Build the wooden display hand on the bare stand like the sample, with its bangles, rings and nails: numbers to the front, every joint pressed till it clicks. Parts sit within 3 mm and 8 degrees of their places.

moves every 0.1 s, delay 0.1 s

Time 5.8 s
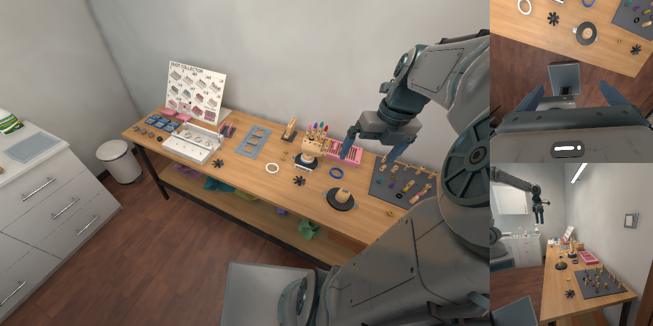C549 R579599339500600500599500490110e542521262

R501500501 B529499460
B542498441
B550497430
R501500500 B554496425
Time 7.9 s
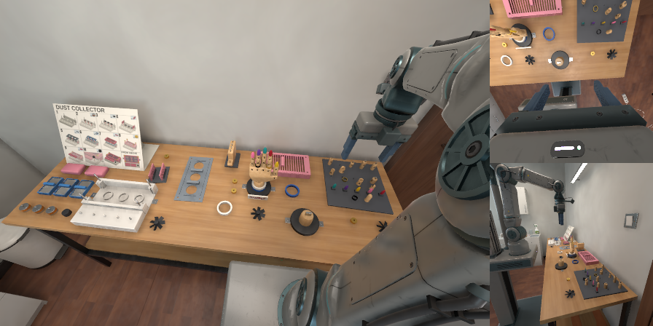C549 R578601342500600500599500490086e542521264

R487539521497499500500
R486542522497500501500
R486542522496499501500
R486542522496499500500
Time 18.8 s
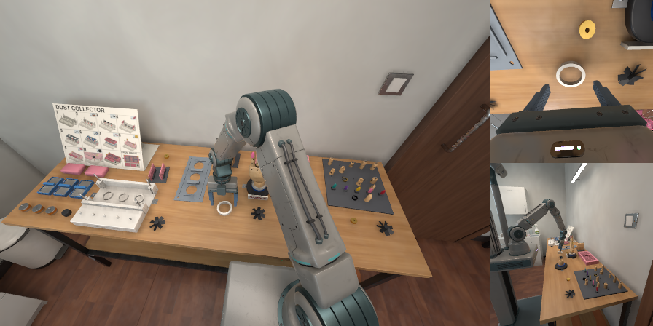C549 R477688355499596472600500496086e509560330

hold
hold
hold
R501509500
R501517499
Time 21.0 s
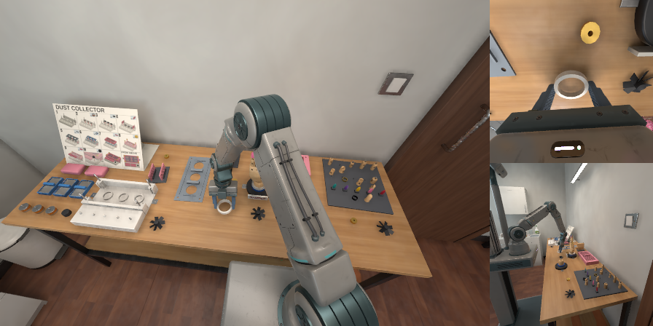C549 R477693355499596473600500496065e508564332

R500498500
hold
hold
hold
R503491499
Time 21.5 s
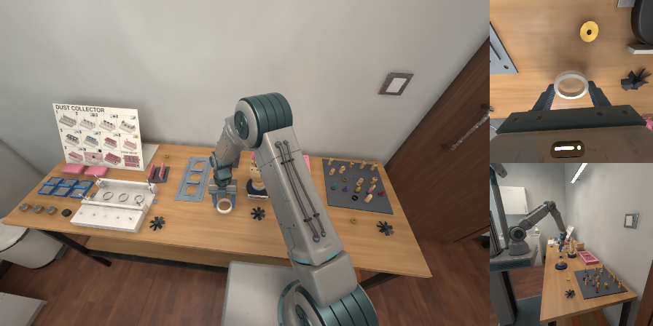C549 R477691355499596472600500496065e508563331

R508482498
R520477496500501500500
R531477494
R542480492500501500500
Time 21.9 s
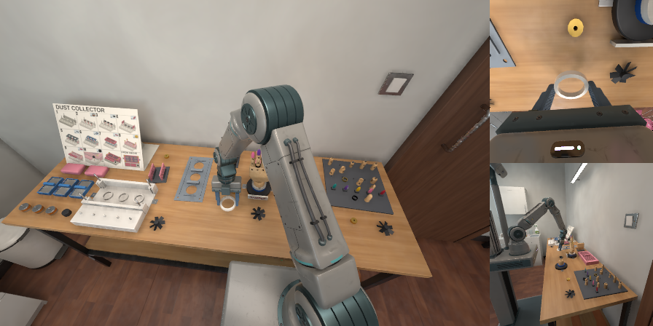C549 R483684354498596473600500495065e512557328

R547485491500501500500
R549488491500501500500
R550489491499501500500
R550490490499502500500
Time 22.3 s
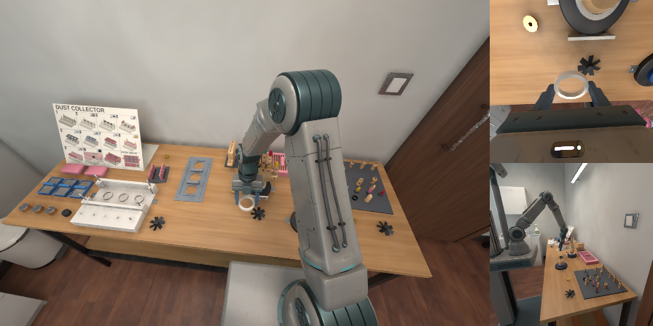C549 R503677350498596473600501494065e523548323

R550490490
R550490491500501499500
R550490491500501499500
R550491490500501500500
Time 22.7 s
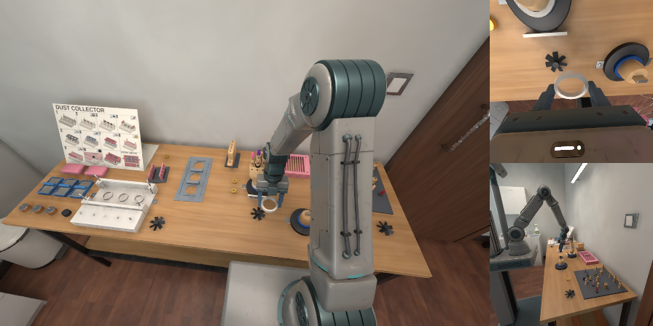C549 R525673346497596473600500492065e535542319

R550491491500501500500
R550492491500502499500
R549495491
R543501491500501500500
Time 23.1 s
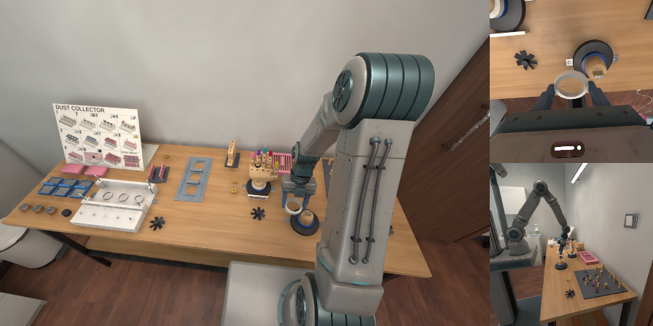C549 R547670342497596473599500489065e545538313

R534506494500501500500
R521510497
R510511498
R504508499
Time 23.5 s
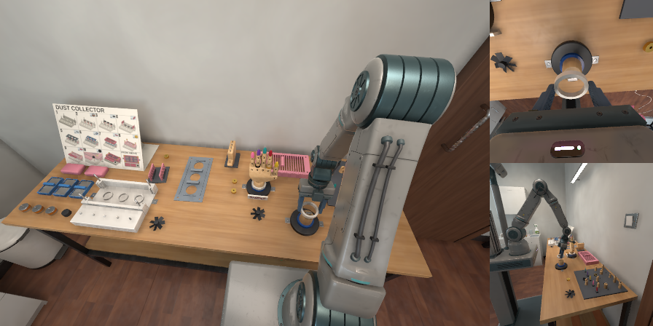C549 R560673340497596473599500488065e552539313

hold
hold
hold
hold
R500509500
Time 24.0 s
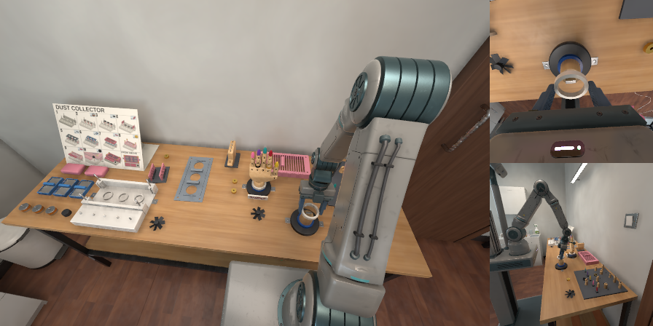C549 R560674340497596473599500488065e553540315

R500518500
R500524500
R500525500
R500522500
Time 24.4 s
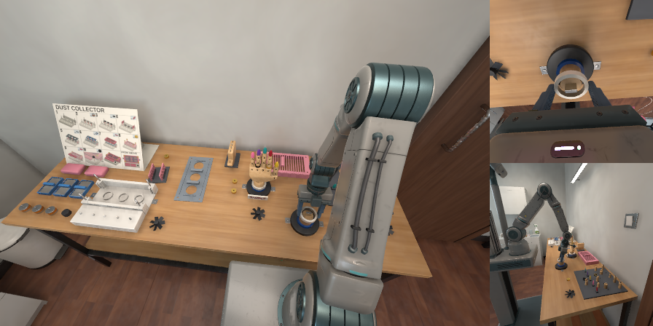C549 R560682340497596473599500488065e554544320

R500517500
R500512500
R500508500
R500504500
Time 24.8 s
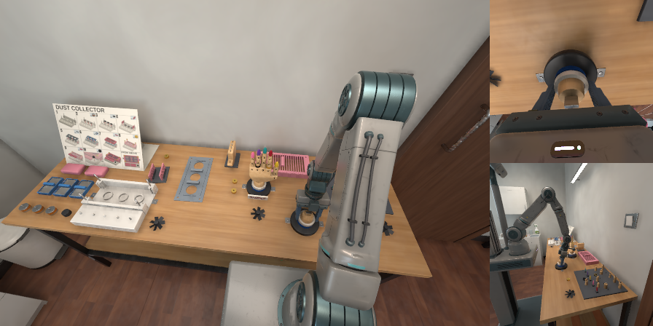C549 R560689340497596473599500488065e555550326

hold
hold
R500500500500500500511
hold
hold
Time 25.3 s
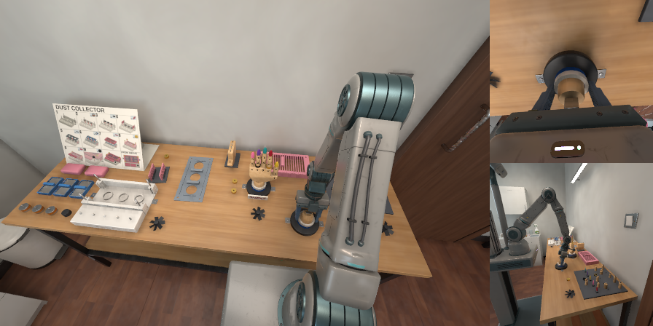C549 R560690340497596473599500488067e555550326

hold
R500495500
R500486500
R499475504
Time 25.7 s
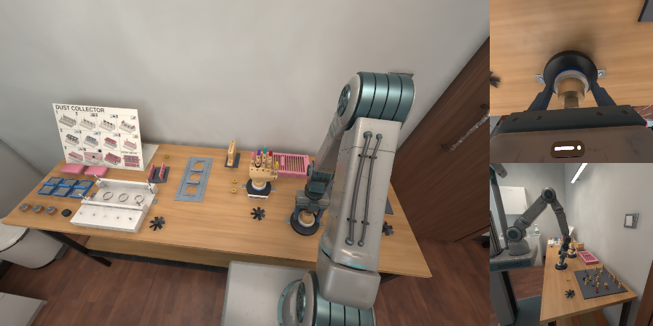C549 R560689340497596473599500488076e555550326

R498465511
R496462523501500500500
R493465535502500500500
R491472544502500500500
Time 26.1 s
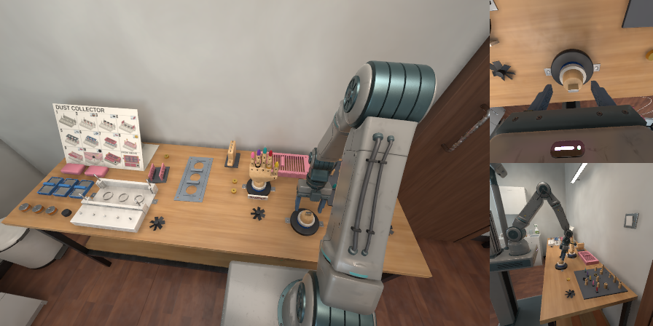C549 R559675345497597474599500488076e552542318

R490479549503500500500
R490485551503500500500
R490489552503500499500
R489492553503500499500
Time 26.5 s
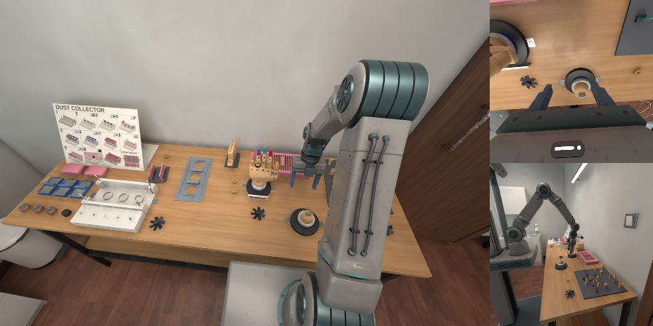C549 R555665366497597478599500488076e549543320

R486493553504500500500
R482494551504500500500
R477494549504500500500
R470495546504500500500
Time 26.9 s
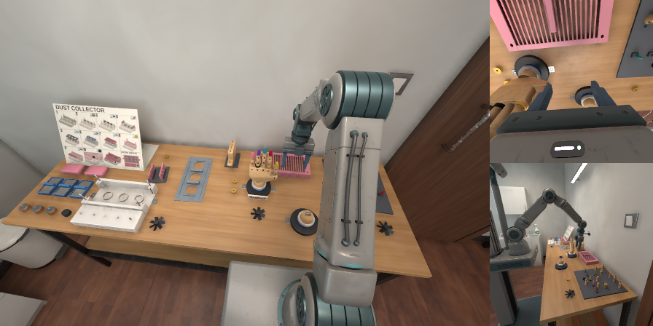C549 R549662388498598483599500488076e546551328

R466496542504500499500
R461497537504500499500
R457497533504500500500
R454498528503500500500
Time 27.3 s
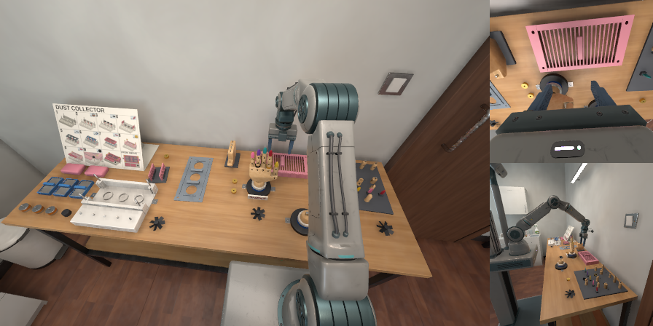C549 R534660407499599488599500488076e539560336

R451499524503500500500
R449500521504499500500
R448501518504499500500
R448503517504500500500
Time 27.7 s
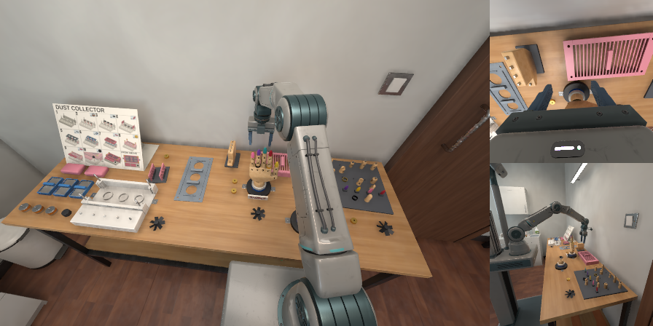C549 R513659418499600492599500489076e528569341

R448505516504500500500
R453507515504500500500
R461510513503500500500
R472513509503500500500
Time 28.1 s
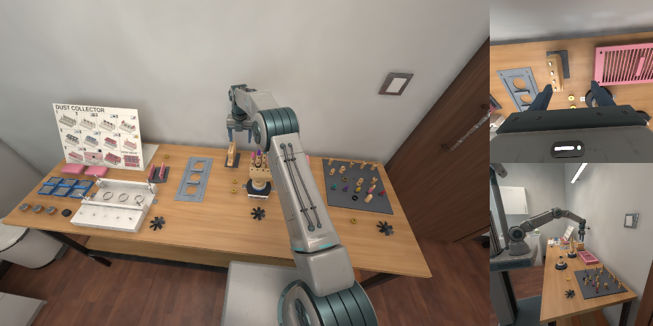C549 R491661425499600498599501489076e516580344

R484514505
R493510502
hold
hold
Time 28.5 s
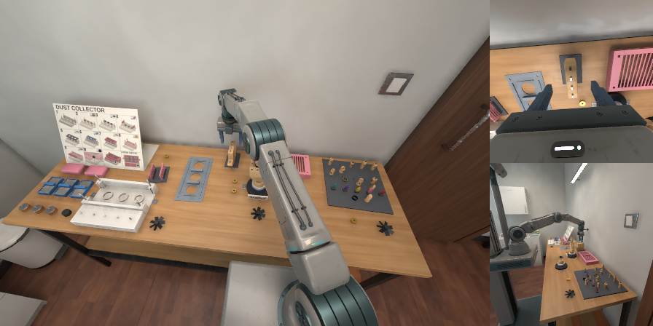C549 R483666427499600500599501489076e511589346

hold
hold
hold
R500512499500500500470
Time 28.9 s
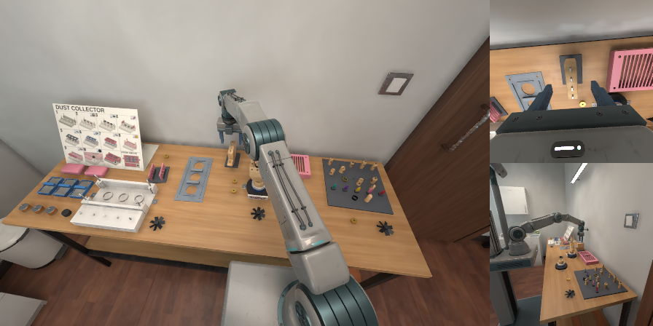C549 R483666427499600500599501489076e511589346

R501524498
R501525499
R500518500
R500512500
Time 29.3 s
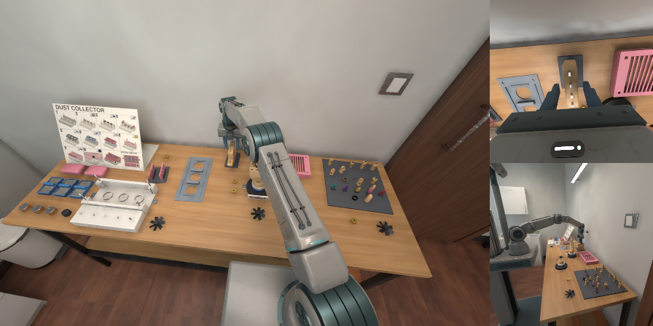C549 R483675427499600500599501489046e511592347

R500508500
R500504500
hold
hold
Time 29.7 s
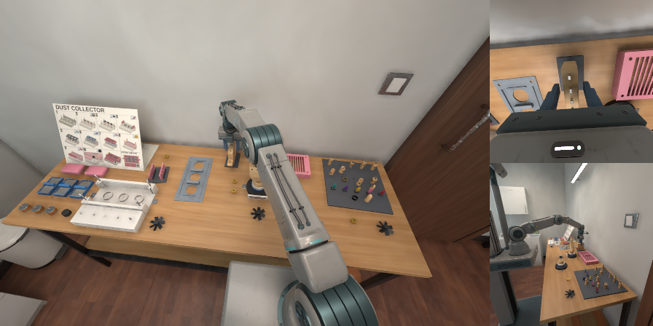C549 R483678427499600500599501489046e511594347

hold
R501499500500500500460
R501500500500500500460
R500500500500500500466
hold
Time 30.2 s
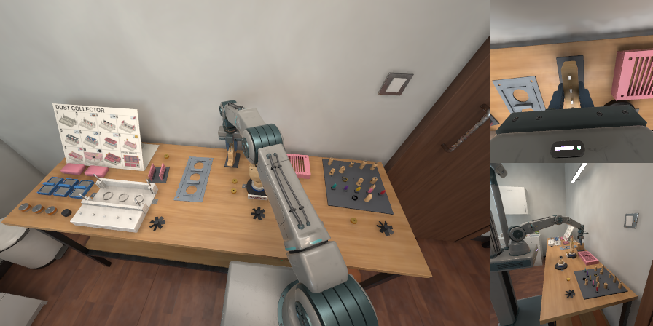C549 R483678427499600500599501489026e511594347

R500496500
R500488500
R500481500
R500478500
R500484500
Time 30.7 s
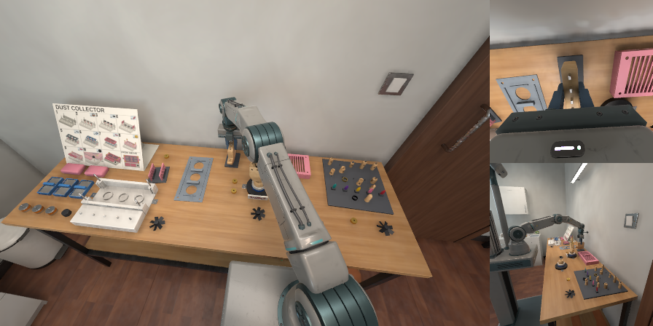C549 R483674427499600500599501489026e511591347

R500492500
hold
hold
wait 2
R505491498500498500500
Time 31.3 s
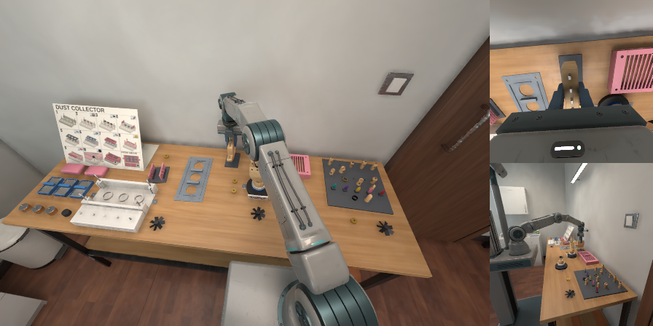C549 R483670427499600500599501489026e511589346

R511483496500496500500
R525479493500492500500
R537481489500488500500
R546484485500485500500
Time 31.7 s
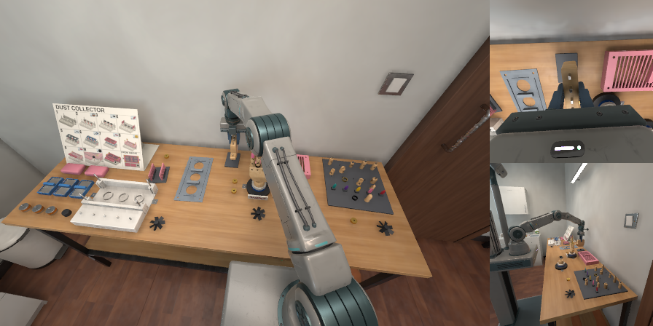C549 R488664425499600500600501496026e515582344

R550487483500483500500
R553491483500482500500
R553493483500481500500
R552494481499481499500
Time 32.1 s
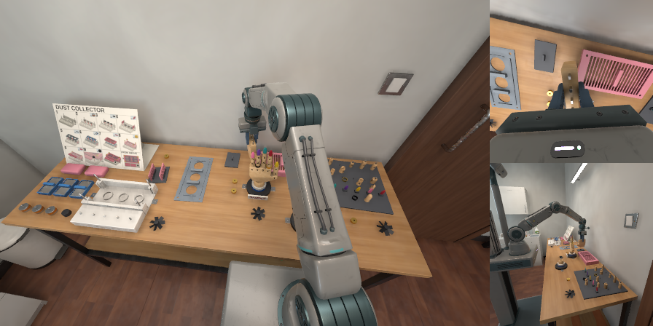C549 R509659419499600501598501520026e528566339

R550494478499481499500
R548494474500482500500
R545493469500482500500
R541493464500481500500
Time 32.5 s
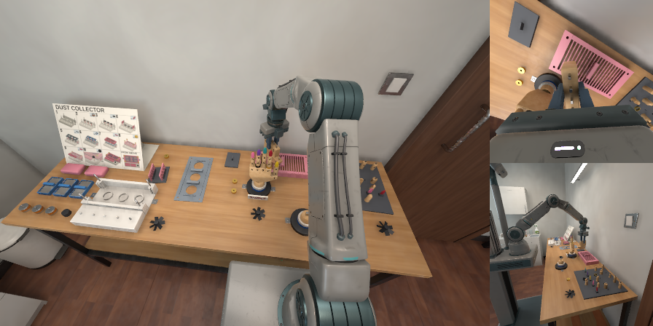C549 R531656409500600501588500547026e542555332

R536494460500481500500
R531494455499482500500
R526494452499482500500
R520494450500481500500
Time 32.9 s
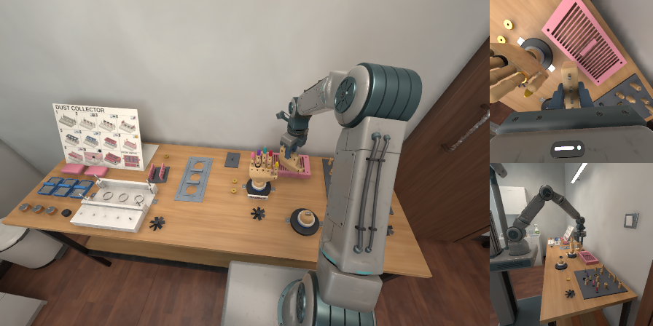C549 R547654392499600501571500570026e552544320

R516494448500481500500
R513495447499482500500
R511496446499482500500
R510498446500482500500
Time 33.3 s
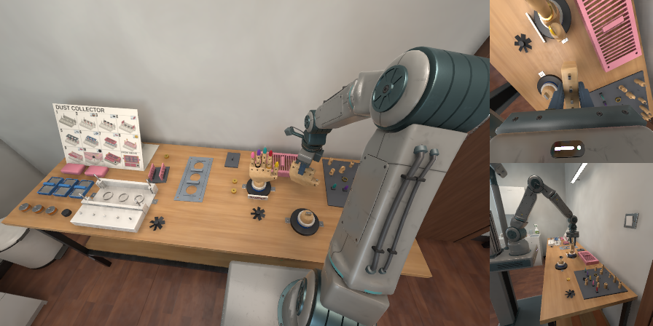C549 R555652370499600501549499587026e556534304

R509500447500482500500
R508504454499483500500
R507508464499485500500
R505511477500488500500
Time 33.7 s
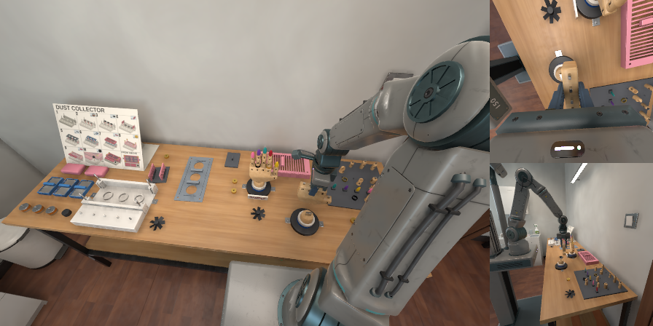C549 R559652347499600501524499597026e555527289

R503511488500492500500
R501507495
R500502499
hold
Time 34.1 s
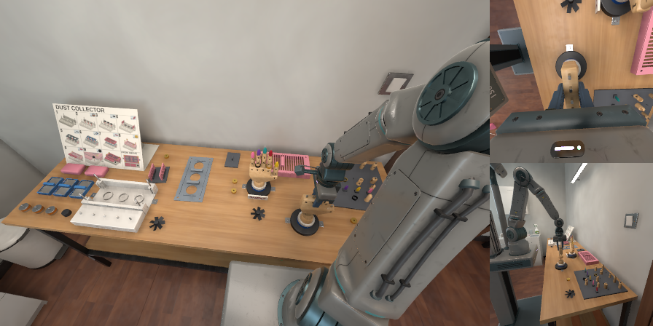C549 R561657340499600501511499599026e556527288

hold
hold
R500505500
R500510500
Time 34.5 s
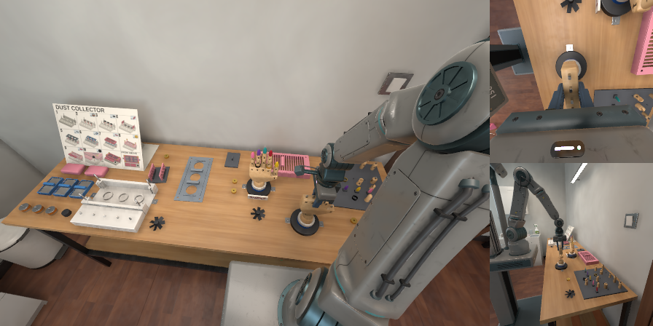C549 R561657341499600501511499599026e556527288

R500510500
R500506500
R499503499
R500501500
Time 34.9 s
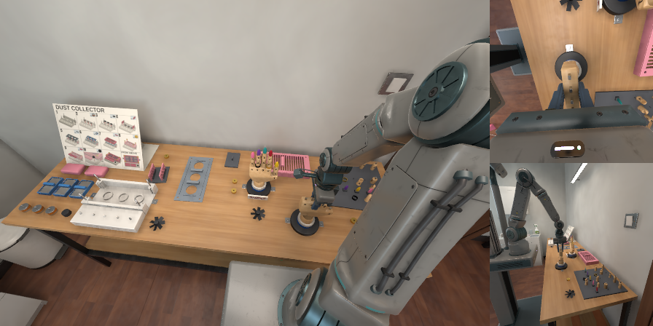C549 R561661341499600501511499599026e558528291

hold
hold
R500508499
R500516499
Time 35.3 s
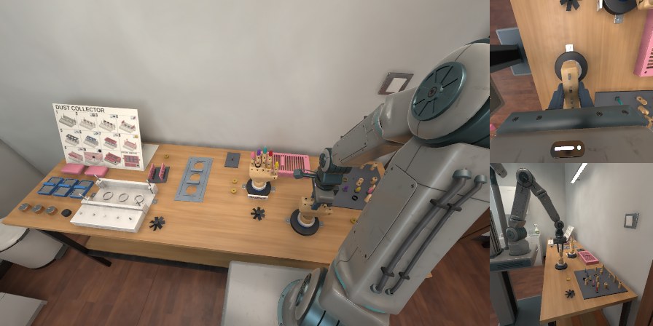C549 R561661341499600501512499599026e558528292

R500517500
R500513500
hold
R501514499500499500500
